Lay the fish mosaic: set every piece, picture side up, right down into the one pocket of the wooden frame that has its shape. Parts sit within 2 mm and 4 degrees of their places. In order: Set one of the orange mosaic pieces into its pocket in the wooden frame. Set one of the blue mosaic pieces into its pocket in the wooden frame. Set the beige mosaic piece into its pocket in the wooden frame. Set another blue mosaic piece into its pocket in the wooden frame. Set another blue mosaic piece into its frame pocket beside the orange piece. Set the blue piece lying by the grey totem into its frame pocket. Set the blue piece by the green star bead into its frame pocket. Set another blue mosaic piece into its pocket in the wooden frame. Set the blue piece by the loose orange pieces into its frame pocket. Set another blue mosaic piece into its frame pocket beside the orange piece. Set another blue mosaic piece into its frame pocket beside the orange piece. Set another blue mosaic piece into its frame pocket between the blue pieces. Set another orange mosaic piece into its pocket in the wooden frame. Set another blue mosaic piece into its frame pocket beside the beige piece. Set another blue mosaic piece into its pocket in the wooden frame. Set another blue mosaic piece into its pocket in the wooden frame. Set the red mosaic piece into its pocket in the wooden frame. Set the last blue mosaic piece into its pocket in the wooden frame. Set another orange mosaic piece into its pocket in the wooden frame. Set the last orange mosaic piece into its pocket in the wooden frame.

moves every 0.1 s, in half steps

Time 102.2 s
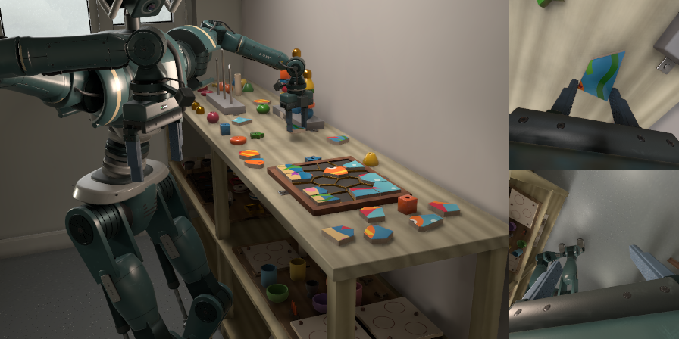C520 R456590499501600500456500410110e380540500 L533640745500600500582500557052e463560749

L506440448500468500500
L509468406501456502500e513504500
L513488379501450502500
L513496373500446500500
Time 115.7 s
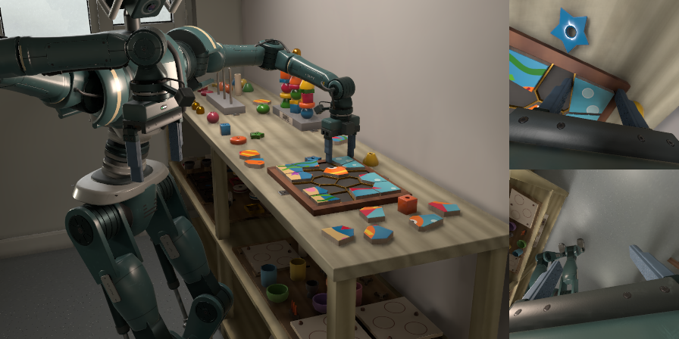C520 R456590499501600500456500410110e380540500 L561647674499600501586500552072e511574725

L500484500
L501468504499500498500
L504456526499502498500
L507454554499504498500
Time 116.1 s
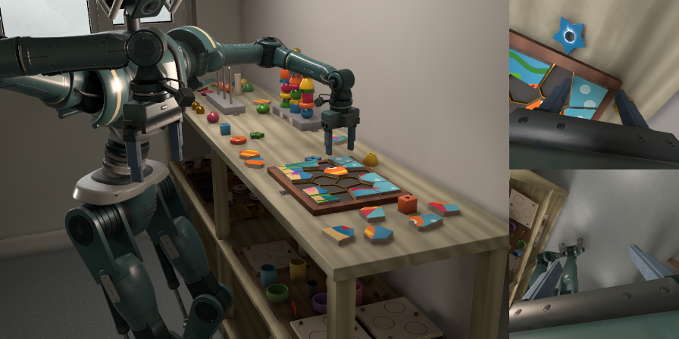C520 R456590499501600500456501410110e380540500 L561640678500600501586500551072e509572727

L511468587500506500500
L513486612500506500500
L514496622500506500500
L515498623500506500500
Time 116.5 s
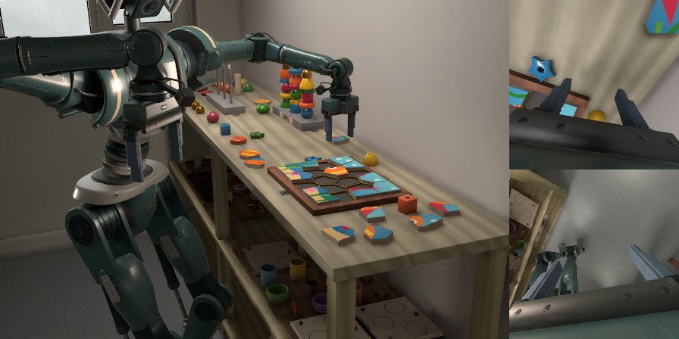C520 R456590499501600500456500410110e380540500 L564637701500600501588500547072e500569735

L515500623500506500500
L516502620500506500500
L513504615500506500500
L511506603499506498500
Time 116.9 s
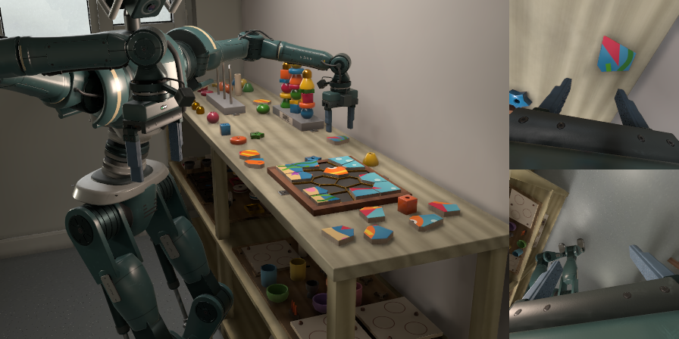C520 R456590499501600500456501410110e380540500 L567638725500600500590500543072e495568738

L510516583
L509526560500504500500
L504530533
L502528514
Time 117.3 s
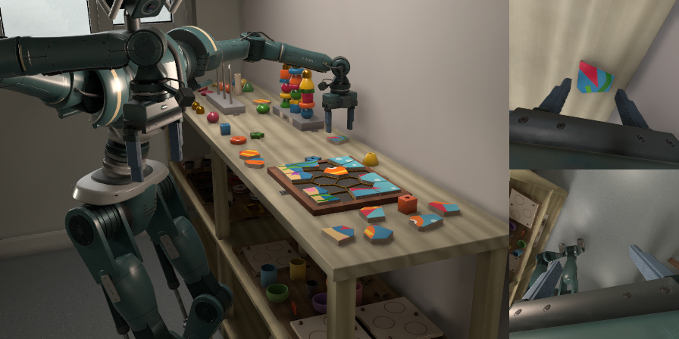C520 R456590499501600500456500410110e380540500 L569643736500600499591501541072e496569738

L501516504
L500506500502500499500
L500500500
hold
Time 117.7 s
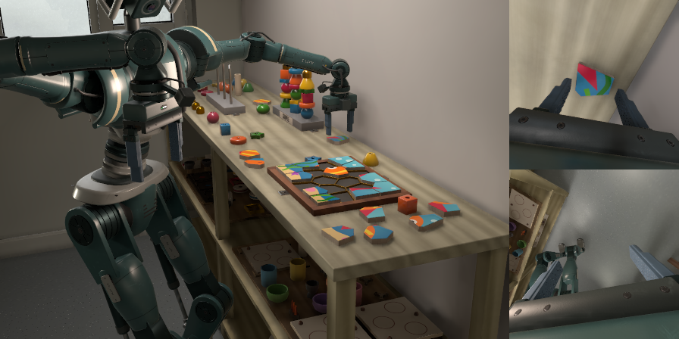C520 R456590499501600500456500410110e380540500 L569644737500600500591500541072e496569737

L500500500
L500506500
L500512500
L500520500
L500526500
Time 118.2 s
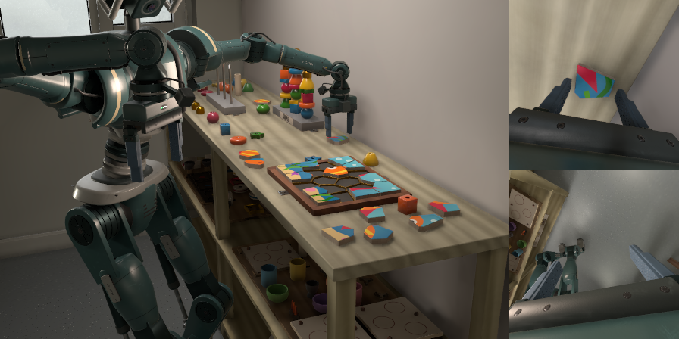C520 R456590499501600500456500410110e380540500 L569646737500600500591500541072e497570737

L500522500
L500516500
hold
hold
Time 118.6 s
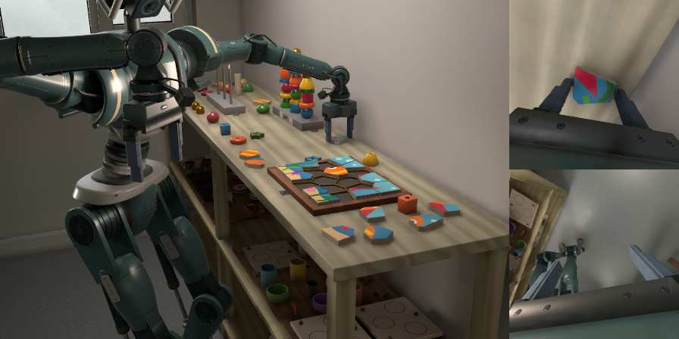C520 R456590499501600500456500410110e380540500 L569650737500600500591500541072e498571736

hold
L500500500500500500488
hold
hold
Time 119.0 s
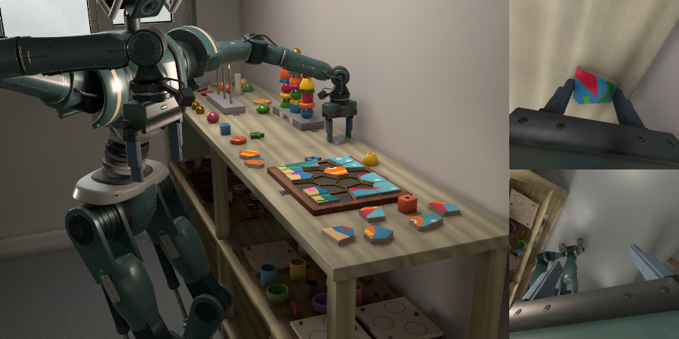C520 R456590499501600500456500410110e380540500 L569650737500600500591500541063e498571736

hold
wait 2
L500482500500502500500
L500460497499506498500
L500432487499514498500
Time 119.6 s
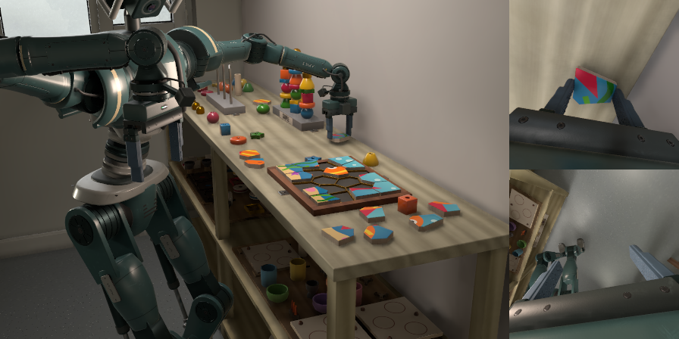C520 R456590499501600500456500410110e380540500 L569646736501600499592500540063e497570737

L497416469500526500500
L493428430500536500500
L488456393500542500500
L485482371500544500500
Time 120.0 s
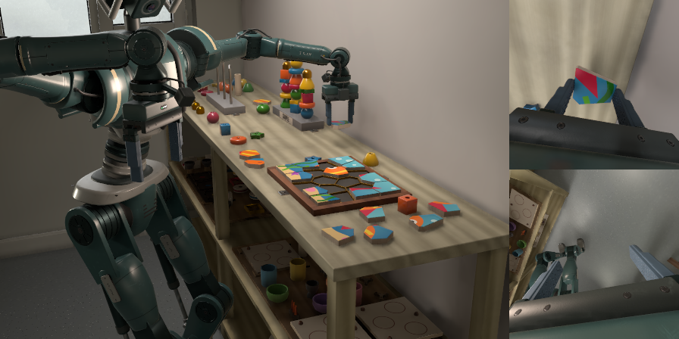C520 R456590499501600500456500410110e380540500 L567633723501600499599499517063e494567739

L484494364500544500500
L484500364500544500500
L484502364500544500500e542506472
L484502364498544501500e551504464
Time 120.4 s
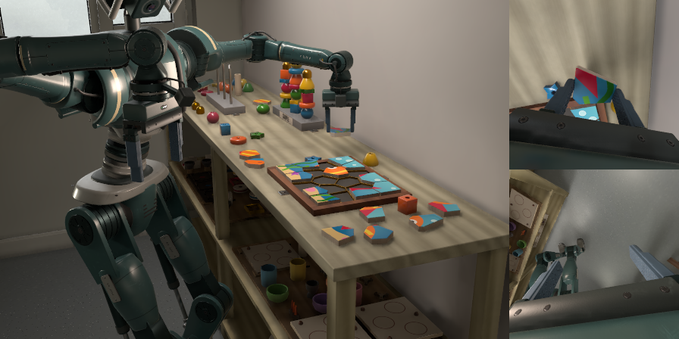C520 R456589499501600500456500410110e380540500 L564632695501600500599499485063e500569735

L486500363498542501500
L486500365500542500500
L484498364500544500500
L483500365500544500500
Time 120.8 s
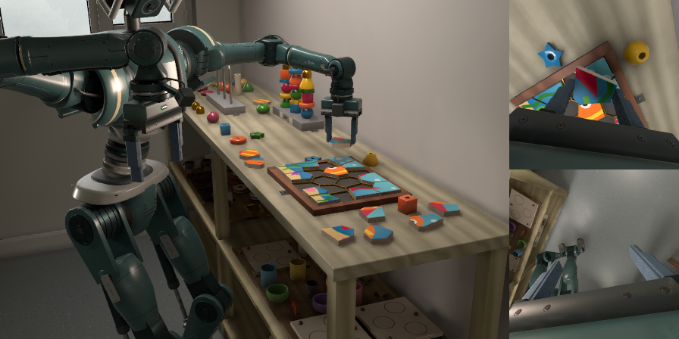C520 R456590499501600500456500410110e380540500 L561632667500600499589500455063e512571724

L484500364498544501500
L484498364498544501500
L486498363500544500500
L486500365499544498500e548502396
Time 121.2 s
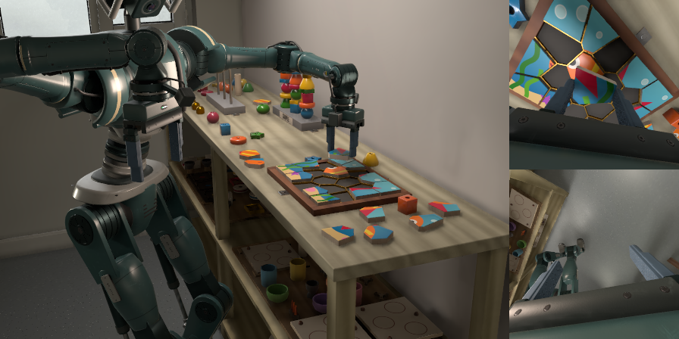C520 R456590499501600500456500410110e380540500 L558632638499600499571500429063e524574705

L484502367499544498500e540502393
L485502371499540498500
L486508381500538500500
L489524407500532500500
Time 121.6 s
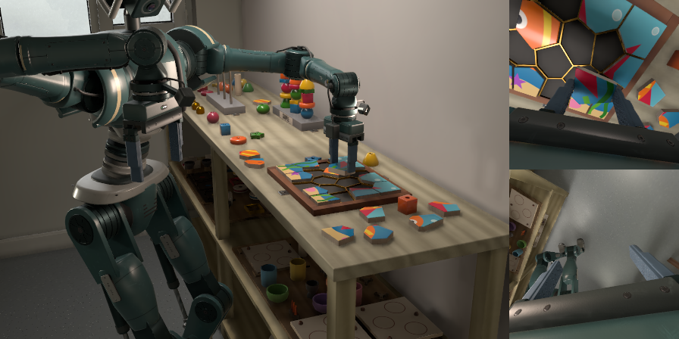C520 R456590499501600500456500410110e380540500 L554633611499600500547500412063e531575682

L492540438499526498500
L496544467499518498500
L500534487499510498500
L500518497500504500500
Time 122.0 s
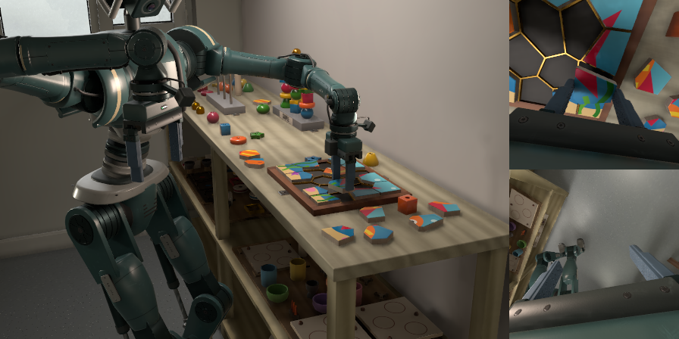C520 R456590499501600500456500410110e380540500 L553641602500600500534500406063e531579674

L500506500
hold
hold
L500504500
L500510500
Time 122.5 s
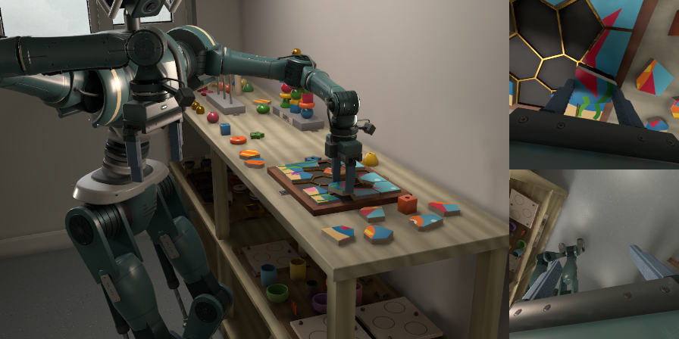C520 R456590499501600500456500410110e380540500 L553642602500600499533500406063e531580673

L500518500
L500522500
L500520500
L500514500
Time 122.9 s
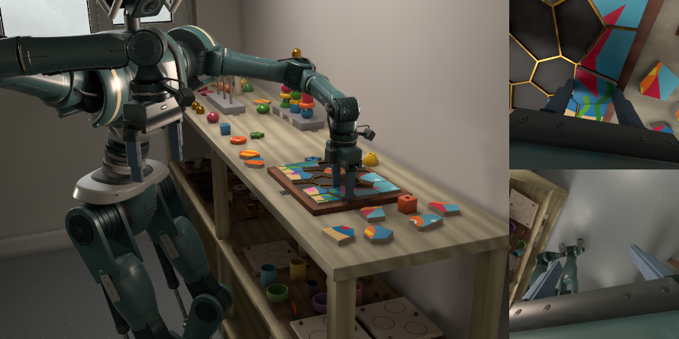C520 R456590499501600500456500410110e380540500 L553646602499600500533500406063e531581673

L500506500
L500502500
hold
hold
L500500500498500501508
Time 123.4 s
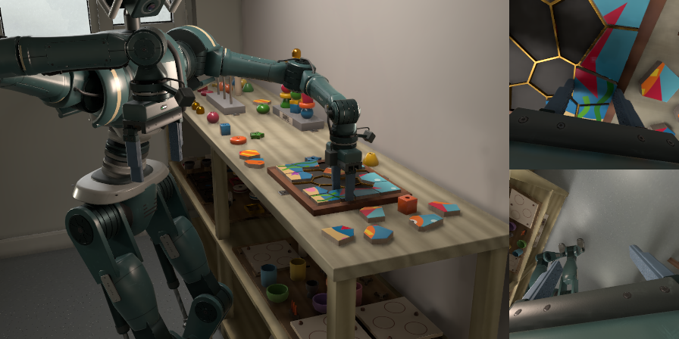C520 R456590499501600500456500410110e380540500 L553647602499600499533500406063e531582673

hold
L500500500500500500500
hold
L500500500
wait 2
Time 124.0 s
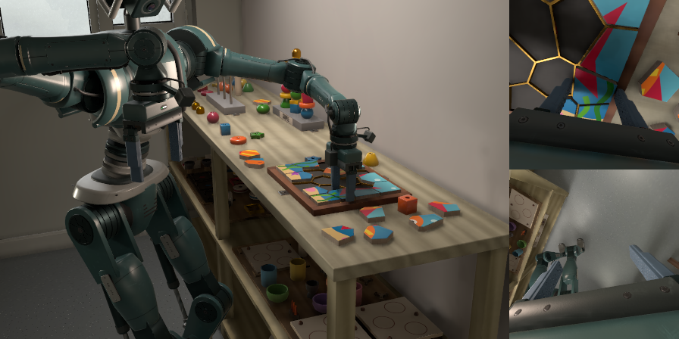C520 R456590499501600500456500410110e380540500 L553647602499600499533499406071e531582673

L500486500
L500472500500496500500
L500470500500476500500
L500476500500452500500
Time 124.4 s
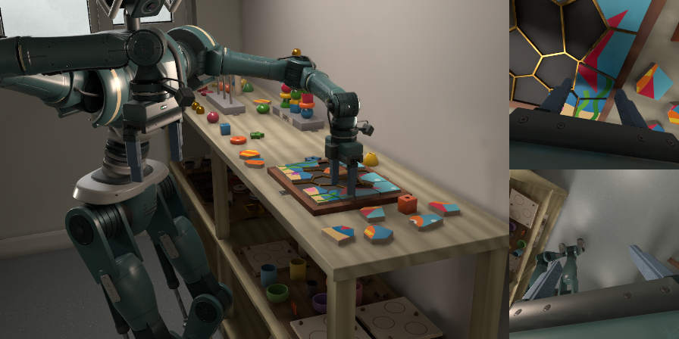C520 R456590499501600500456500410110e380540500 L553642602499600499543499410071e531580673

L500482500500436500500
L500482500500434500500
L500472500500452500500
L500458500500474500500
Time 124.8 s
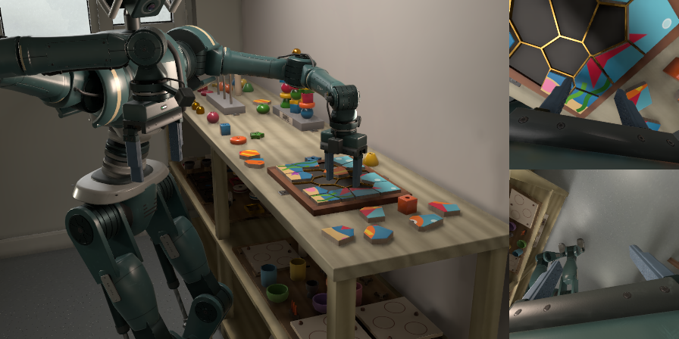C520 R456590499501600500456500410110e380540500 L553637602500600499575499433071e531579674

L500462500500488500500
L500476500500492500500
L500488500500494500500
hold
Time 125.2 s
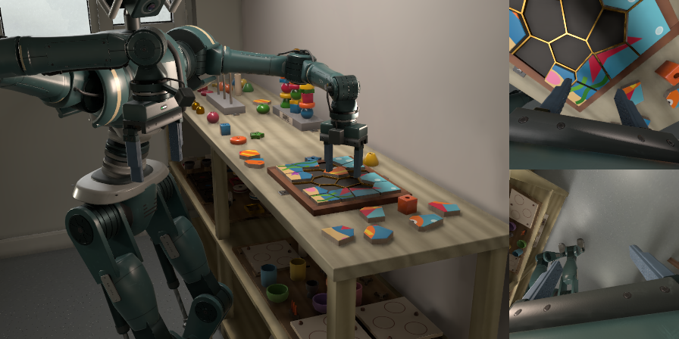C520 R456590499501600500456500410110e380540500 L553632602500600499578499438071e532576674

hold
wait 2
B498502500
B494505500
B491509500
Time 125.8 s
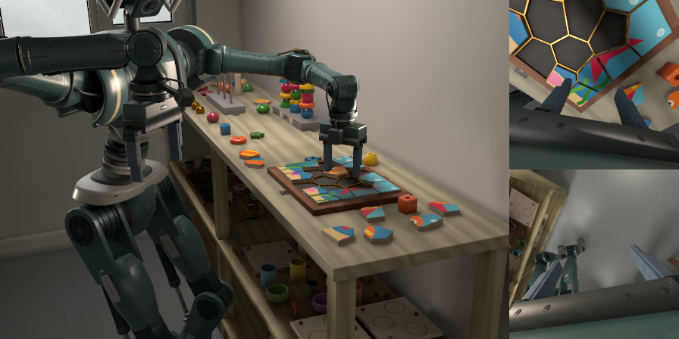C520 R455590500501600500456501410110e380540501 L553633604500600499578499438071e531576675

B488512500
B485515500
B482517500
B479520500
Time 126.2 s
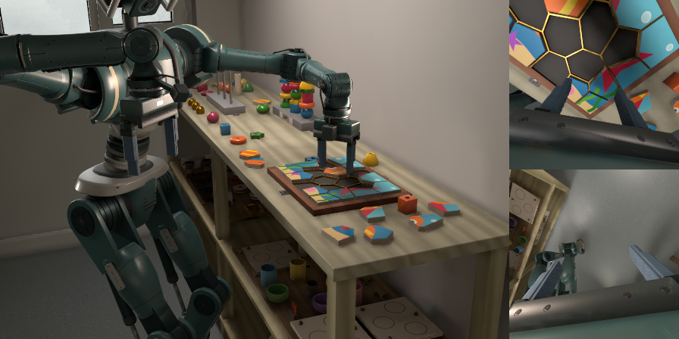C520 R452590509501600500456501410110e377540509 L550632612500600499578499438071e528576683

B477523500
B474525500
B472527499
B470530499
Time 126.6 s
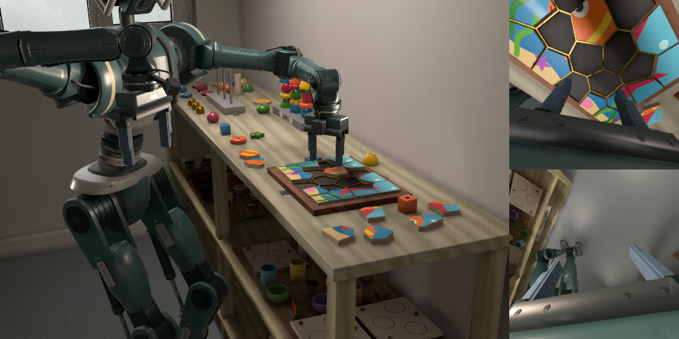C520 R446590523501600500456501410110e372540523 L544632627500600499578499438071e523576697

B468532500
B465534500
B463535500
B462537500
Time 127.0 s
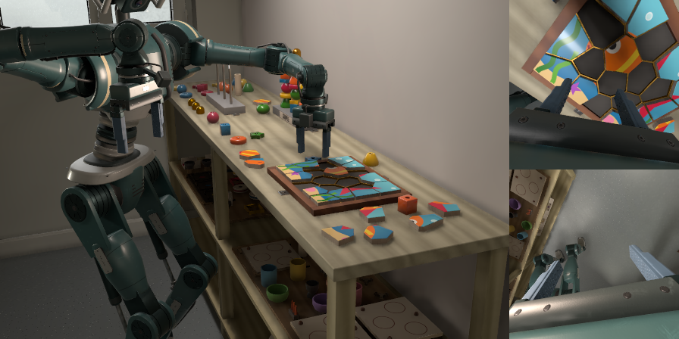C520 R440590543501600500456501410110e365540542 L538632646500600499578499438071e517576716

B461538500
B460539499
B459540499
B458541500
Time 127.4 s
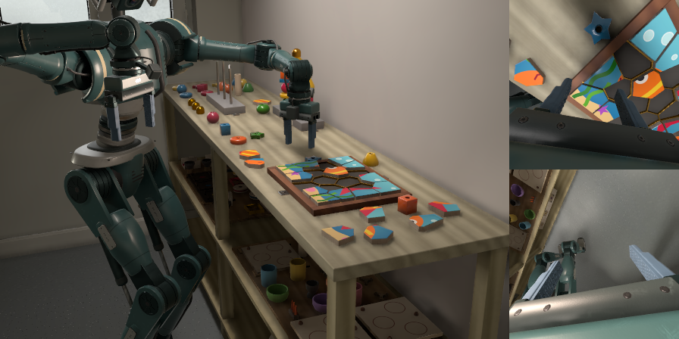C520 R431590565501600500456501410110e357540564 L530632668500600499578499437071e509576738

B457541500
B457541500
B457542499
B458542500
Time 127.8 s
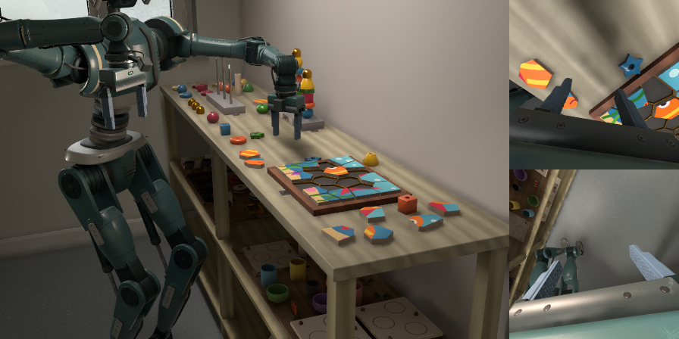C520 R423590589501600500456501410110e349540587 L521632692500600499578499437071e501576761

B458541500
B459540500
B459539499
L500500500 B460538499
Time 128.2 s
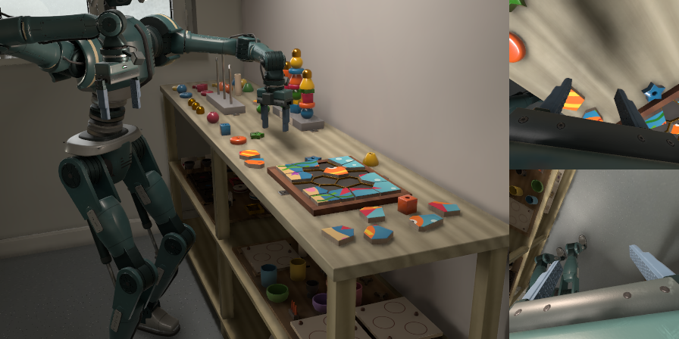C520 R415590611501600500456500410110e340540610 L513632714500600499578499437071e493576784

B462537500
B464536500
B465534500
B467532500
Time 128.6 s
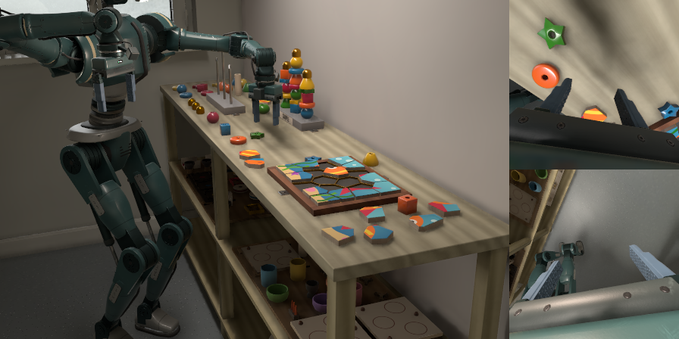C520 R408590631501600500456500410110e333540631 L506633734500600499578499437071e486576804

B469530500
B471528500
B474526499
B476523499
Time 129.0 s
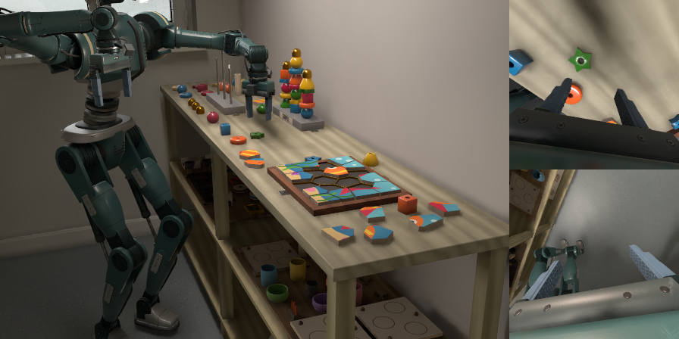C520 R402589647501600500456500410110e327540647 L501632749500600499578499437071e480576820

B479520500
B482517500
B485515500
B487512500
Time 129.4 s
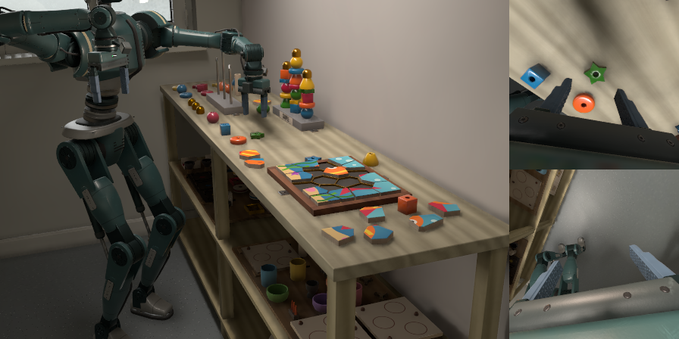C520 R399590656501600500456500410110e324540657 L498632759500600499578499437071e477576830

B490509500
B494506500
B497504500
hold
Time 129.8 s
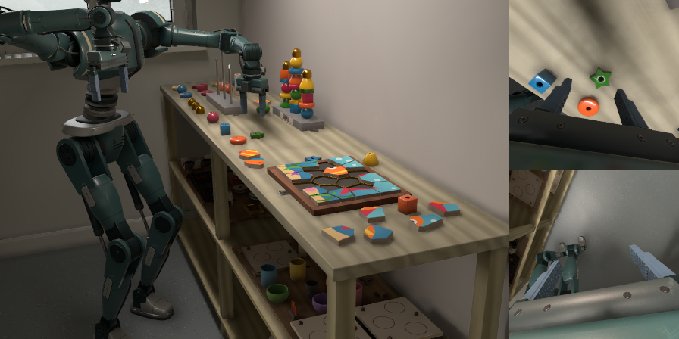C520 R398590659501600500456500410110e322540661 L496633762500600499578499437071e475576834

hold
hold
hold
Le503480497
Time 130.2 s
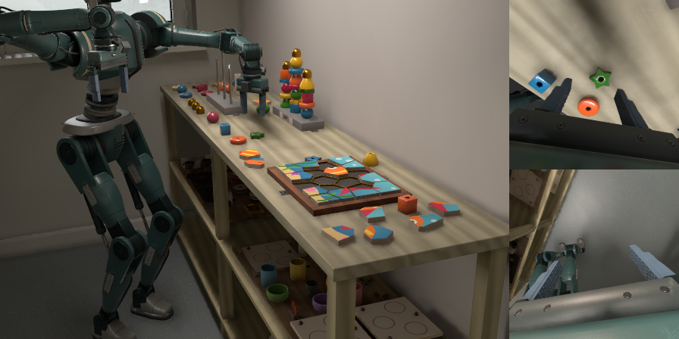C520 R398590659501600500456500410110e322540661 L496633762500600499578499437071e475576834

Le504462499
Le503458500
Re500496500 Le503458497
Re500500500 Le500456494
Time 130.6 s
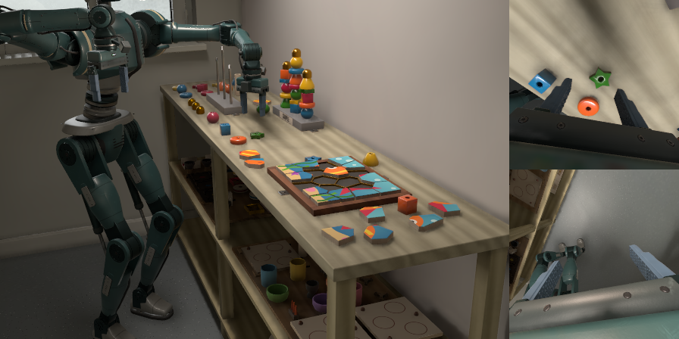C520 R398590659501600500456500410110e322539661 L496633762500600499578499437071e476568834

hold
Le500484494
hold
hold
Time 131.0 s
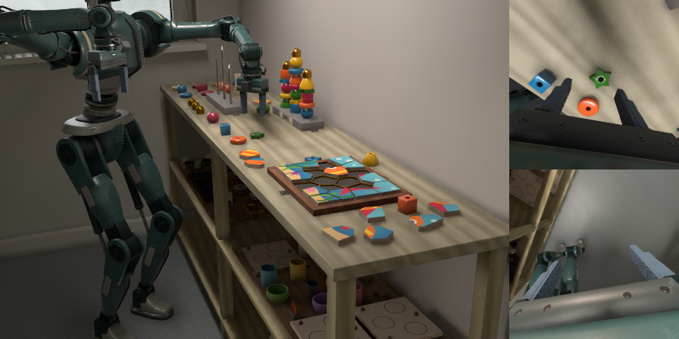C520 R398589659501600500456500410110e322539661 L497632762500600499578499437071e476564833

hold
L500498500
L500484500500498500500
L500468506500494500500
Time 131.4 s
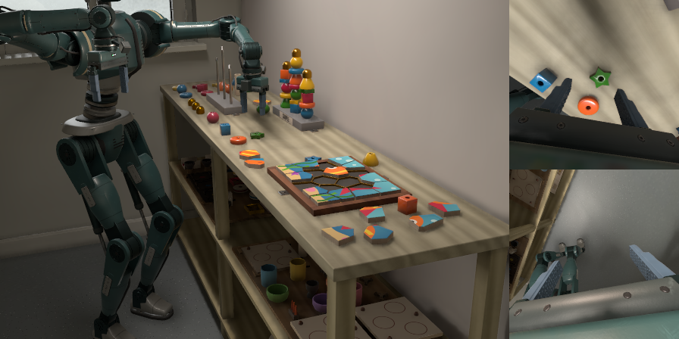C520 R398590659501600500456500410110e322539661 L497630762500600499578499438071e476564833

L500460534500480500500
L500464568500464500500
L503478602500450500500
L503490621500442500500
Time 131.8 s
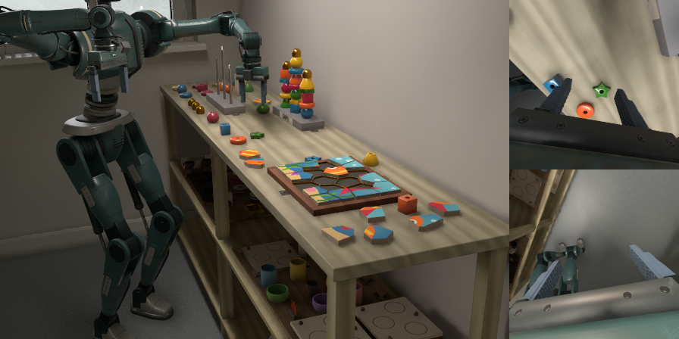C520 R398590659501600500456501410110e322539661 L497624778501600499593499462071e474560846

L502500632500436500500
L502500632501436502500
L502500632501436502500
L502500632500438500500
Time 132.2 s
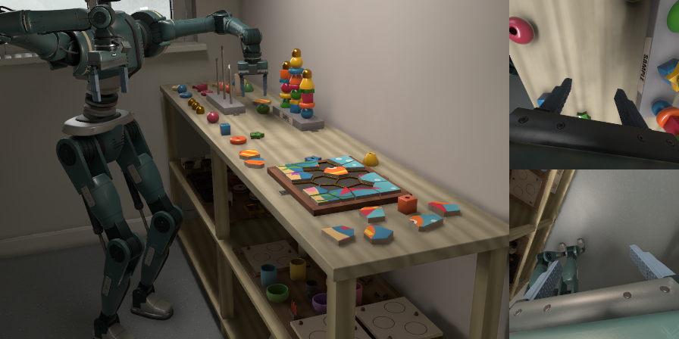C520 R398590659501600500456501410110e322539661 L497624805501600499600499508071e466561870

L502500632500436500500
L503500631501436502500
L503500631501438502500
L502502632501438502500
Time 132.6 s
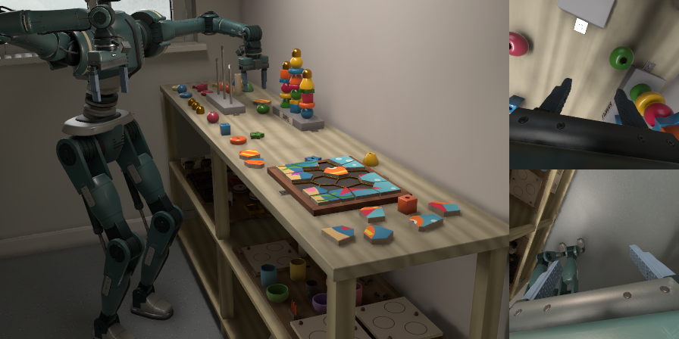C520 R398590659501600500456501410110e322539661 L498624833501600500586499551071e452564889

L502500632500436500500
L502500632500436500500
L502500632501438502500
L502500629501438502500e441514532
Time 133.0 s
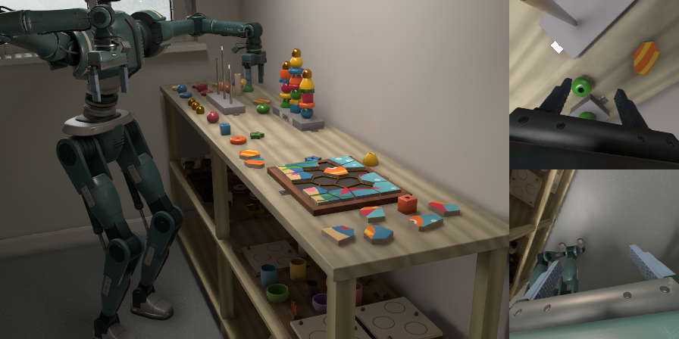C520 R398590659501600500456501410110e322539661 L498624861500600500554500584071e436566900

L503502624501440502500e447516524
L502504617500444500500e456514516
L502514595500454500500e471506512
L503524571501464502500e484502506
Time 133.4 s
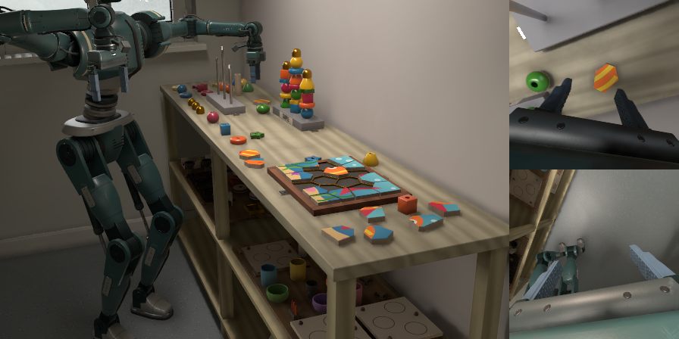C520 R398589659501600500456500410110e322540661 L498626883500600500519500598071e427569905

L501530541503476500500e491504502
L500528518502486499500
L501516504500494500500
L501506502500498500500
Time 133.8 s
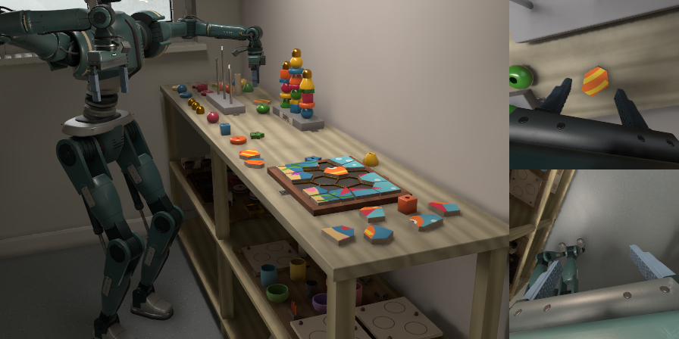C520 R398590659501600500456500410110e322540661 L498631887500600500510500599071e426569905

hold
hold
hold
hold
Le499512498
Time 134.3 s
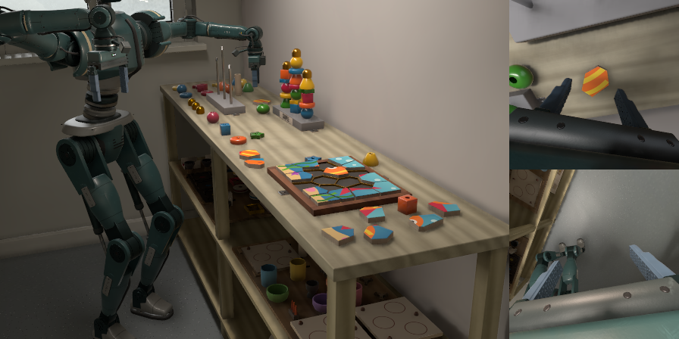C520 R398590659501600500456500410110e322540661 L498631887500600500510500599071e426569905

hold
Re502502499 L500498500e499522498
Le499522498
Le500524497
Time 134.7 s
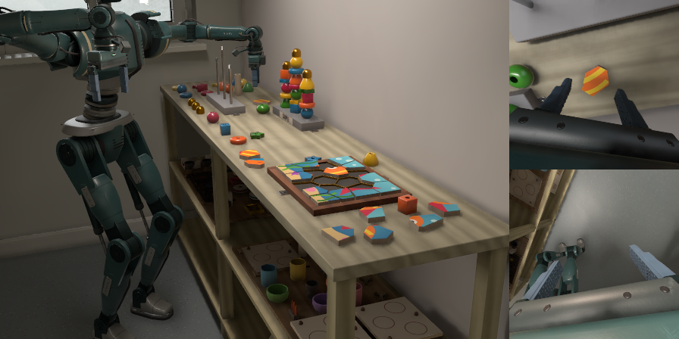C520 R398590659501600500456500410110e322540661 L498631887500600500510500599071e426573905

hold
L501498502e500522497
L500500503e497528497
Le499530496
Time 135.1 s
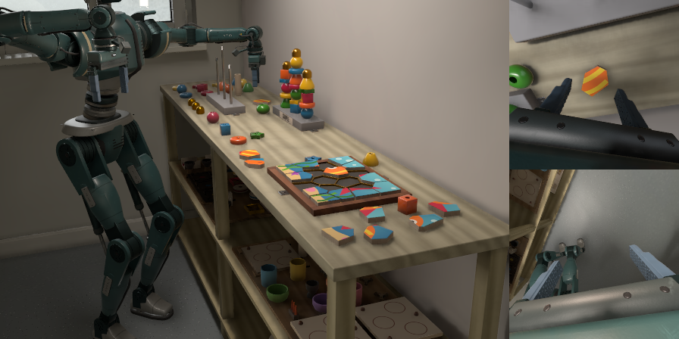C520 R398590659501600500456501410110e322540661 L498631887500600500510500599071e426578904

Le500528494
L498500501e502530493
Le501536492
Le502534490
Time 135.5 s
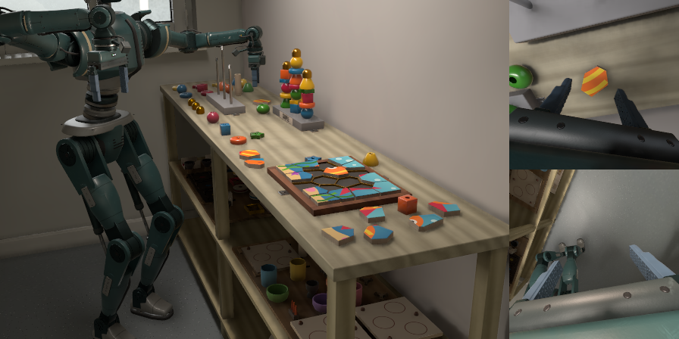C520 R398590659501600500456500410110e322540661 L498631887500600500510500599071e426584903

hold
hold
hold
hold
L514506504502498499500
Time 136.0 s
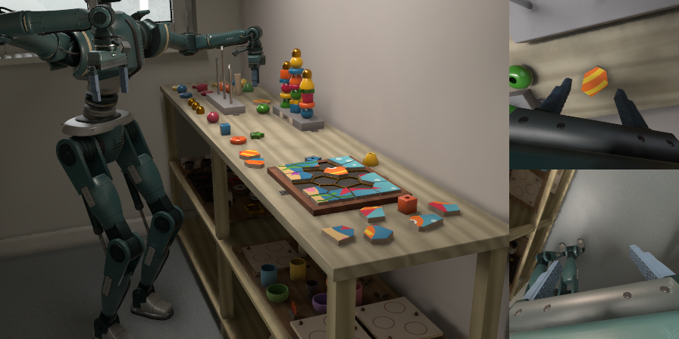C520 R398590659501600500456500410110e322540661 L498631887500600500510500599071e426587902

L525516508e518462503
L525534508e519450504
L518548506e515454503
L510546502e513470500
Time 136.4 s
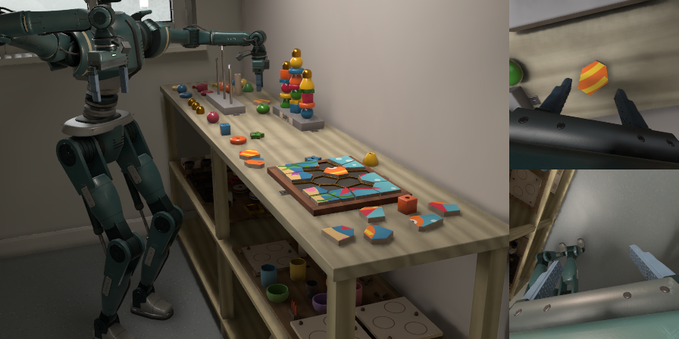C520 R398590659501600500456501410110e322540661 L503637888500600501510499600071e429578903

L506534500e510476499
L500520500e503490500
L500506500e500498500
Le500502500
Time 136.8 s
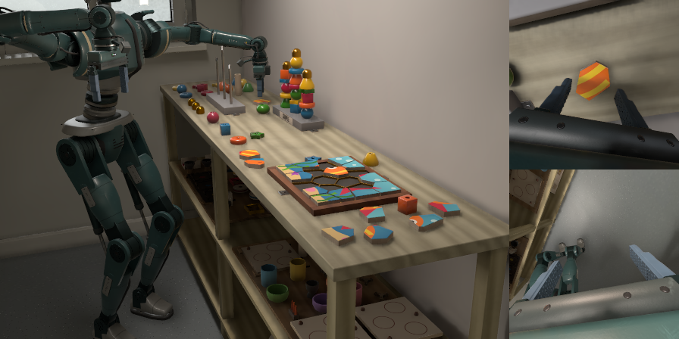C520 R398589659501600500456500410110e322540661 L503642888500600501510499600071e431575903

hold
hold
L503502500
L504506502500502500500
L504514502
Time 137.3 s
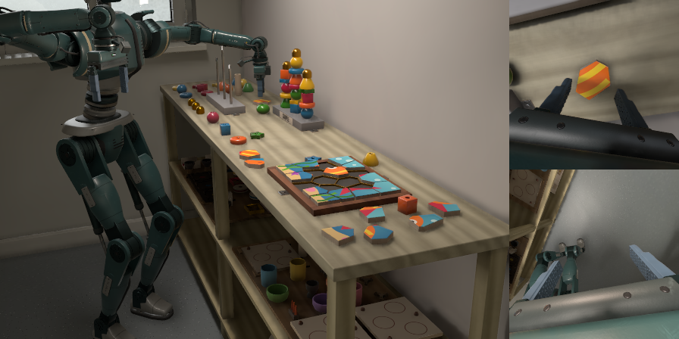C520 R398590659501600500456500410110e322540661 L504642888500600501510499600071e431574902

L504520502
L503526500
L500528500
L500524500
